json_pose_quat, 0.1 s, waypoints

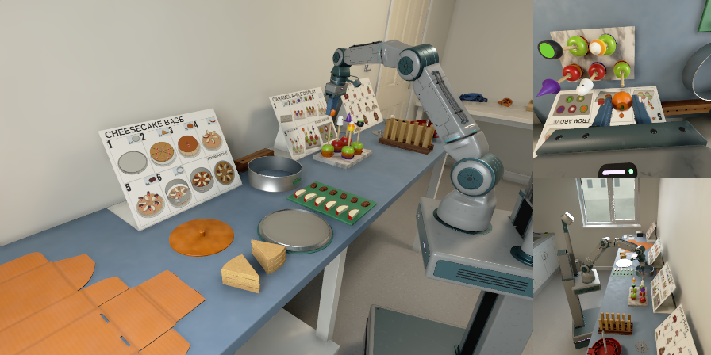R 551 -391 219, 12 -5 -99, 35 94 -1, 34. Base. Camera 387 1042 544, 27 -87 -42, -95 -31 3
{"arm": {"position": [0.551, -0.391, 0.219], "rotation": [0.065, 0.175, 0.982, -0.015], "gripper": 0.034}, "base": [0.000, 0.000, 0.000]}

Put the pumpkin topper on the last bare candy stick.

{"arm": {"position": [0.544, -0.388, 0.194], "rotation": [0.068, 0.172, 0.983, -0.015], "gripper": 0.000}, "base": [0.000, 0.000, -0.001]}
